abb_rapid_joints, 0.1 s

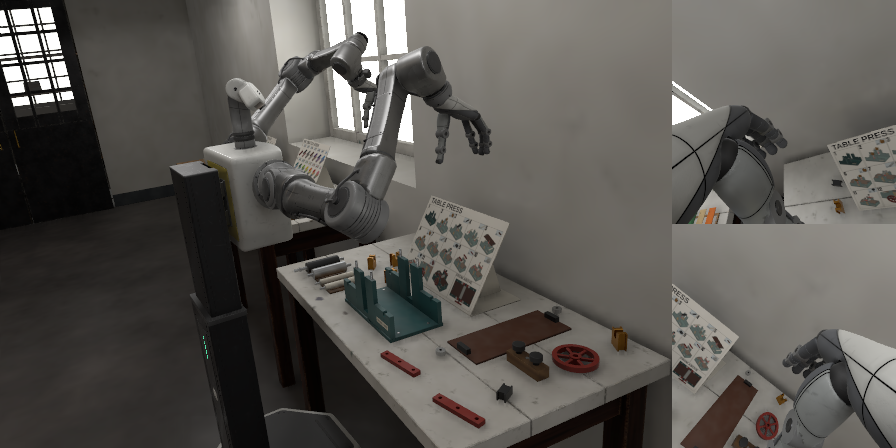R joints -10 89 61 120 98 -102 28, 398 -545 540, 0 0 -100, 100 0 0, 104, tips 9 -10 133, 25 112 135, 7 113 135, -11 113 131. L joints 122 46 -73 95 -89 101 -91, 520 1 565, -1 0 -100, -97 -26 1, 88, tips 10 1 134, 25 -103 135, 6 -103 135, -11 -104 131. Torso joints 783. Base. Camera -409 -1517 794, 41 86 -31, 88 -46 -11
T_ROB_R: MoveAbsJ [-9.9,88.8,60.7,119.6,98.1,-101.8,27.5], vmax, fine, tool0;
T_ROB_R: g_MoveTo 103.7;
T_ROB_R: Set_thumb [8.8,-9.9,133.1];
T_ROB_R: Set_index [24.9,112.2,134.9];
T_ROB_R: Set_middle [6.5,112.7,135.3];
T_ROB_R: Set_ring [-11.4,113.1,131.4];
T_ROB_L: MoveAbsJ [122.5,45.6,-73.2,95.0,-89.2,100.7,-91.4], vmax, fine, tool0;
T_ROB_L: g_MoveTo 88.0;
T_ROB_L: Set_thumb [10.2,1.1,133.6];
T_ROB_L: Set_index [24.7,-102.8,135.4];
T_ROB_L: Set_middle [6.4,-103.4,135.3];
T_ROB_L: Set_ring [-11.3,-103.7,131.3];
Set_torso [782.6];
Set_base [0.0,0.0,0.0];

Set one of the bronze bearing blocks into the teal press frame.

T_ROB_L: MoveAbsJ [129.0,42.2,-87.8,93.4,-83.0,100.7,-73.0], vmax, fine, tool0;
T_ROB_L: g_MoveTo 69.9;
T_ROB_L: Set_thumb [12.2,-9.4,133.7];
T_ROB_L: Set_index [24.7,-92.3,135.5];
T_ROB_L: Set_middle [6.4,-92.3,135.3];
T_ROB_L: Set_ring [-11.3,-93.3,131.3];
